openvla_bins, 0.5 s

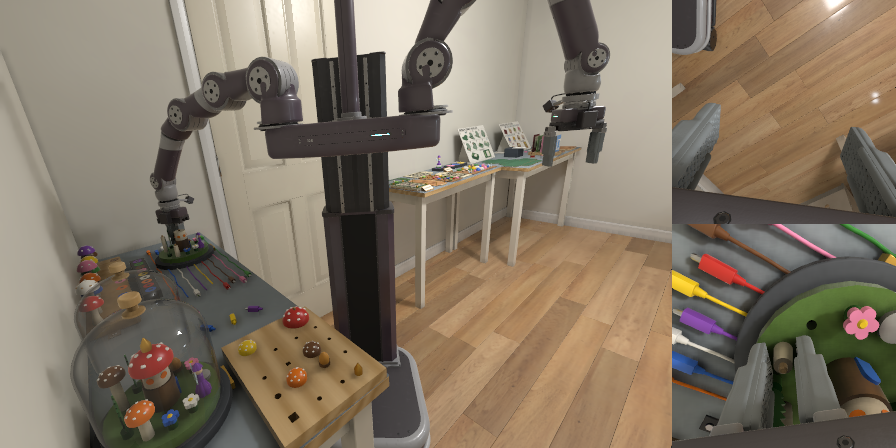R -580 60 1112, 8 95 32, 98 -1 -21, 21. L 590 -162 760, 8 94 32, 99 -5 -10, 94. Base. Camera 1199, -8 -94 -32

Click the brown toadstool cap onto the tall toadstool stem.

124 70 105 128 128 128 57 128 128 128 128 128 128 255 128 128 128
